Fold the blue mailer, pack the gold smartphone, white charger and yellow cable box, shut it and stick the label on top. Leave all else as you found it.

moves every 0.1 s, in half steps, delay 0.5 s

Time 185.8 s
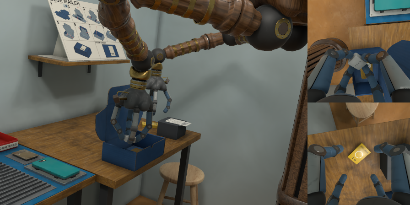C512 R507601682500600500511500401126t500427679i572500679m500572679r428500679e604494698 L487595542493600494402492481033t500525678i535500678m500472679r474500679e472473455

hold
hold
L495514498
L488532502e497518511
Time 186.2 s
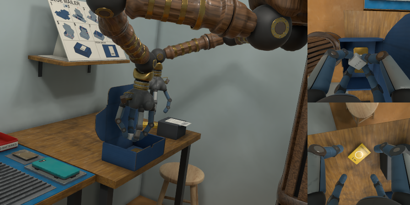C512 R507601682500600500511500401126t500427679i572500679m500572679r428500679e604494698 L489599556493600494404491473033t500525678i535500678m500472679r473500679e468480470

L489544504
L490552503
L496550500
L499544498
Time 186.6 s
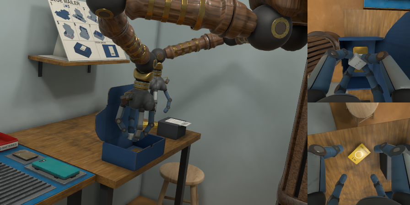C512 R507601682500600500511500401126t500427679i572500679m500572679r428500679e604494698 L489599556493600494404491473033t500525678i535500678m500472679r473500679e468481471

L502532499
L503524498
L502514499
L502508499
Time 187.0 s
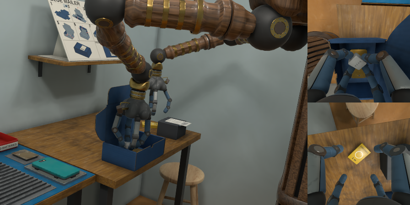C512 R507601682500600500510500401126t500427679i572500679m500572679r428500679e604494698 L486610557493600494404492473033t500525678i535500678m500472679r473500679e467487473

Lm500515493r510500496
hold
hold
hold
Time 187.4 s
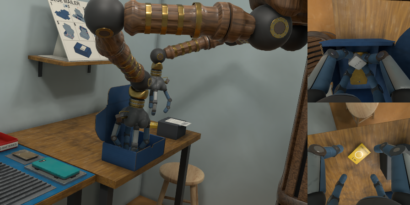C512 R507601682500600500511500401126t500427679i572500679m500572679r428500679e604494698 L486617557493600494404492473033t500525678i535500678m500472679r474500679e467493474

hold
L502500499
hold
L502500499
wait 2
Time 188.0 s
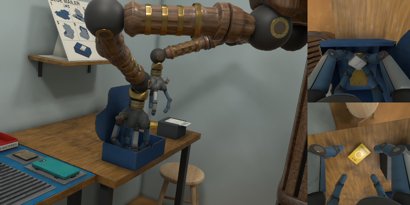C512 R507601682500600500511500401126t500427679i572500679m500572679r428500679e604494698 L486617557493600494404491473033t500525678i535500678m500472679r473500679e467494474

Lt500495498i494500498m500508497r505500498
Lt500501500i499500500m500501500r501500500
Li501500500m500499500r499500500
Lt500501500i502500500m500498500r498500500
Lt500501500m500498500r497500500
Lt500502500i503500500m500497500r496500500
Lt500511500i508500500m500491500r489500500
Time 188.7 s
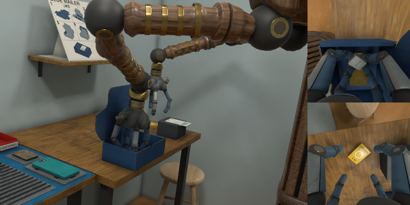C512 R507601682500600500511500401126t500427679i572500679m500572679r428500679e604494698 L486617557493600494404491473033t500525679i535500679m500472679r473500679e467494475

Lt500510500i507500500m500492499r487500500
Li503500500r488500500
Li499500500r492500500
L502498499i497500500
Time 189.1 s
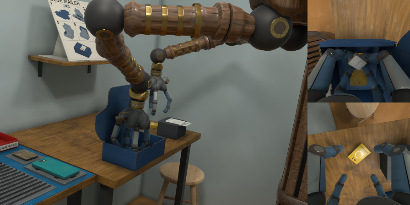C512 R507601682500600500510500401126t500427679i572500679m500572679r428500679e604494698 L486617557493600494404491473037t500527679i537500679m500470680r472500679e467494475

Li496500500
L502492499i496500500r499499501
L502484499r501499501
L502474499i498500500r502500501
